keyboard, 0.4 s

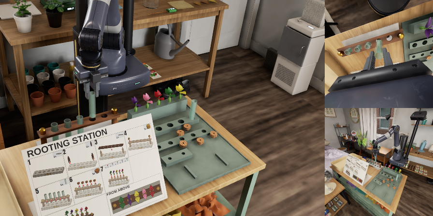R -194 810 1206, -1 100 2, 84 0 54, 24. Base. Camera 1019, 5 58 82, 100 -8 0

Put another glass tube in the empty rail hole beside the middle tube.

> f13 s1 j1 x24
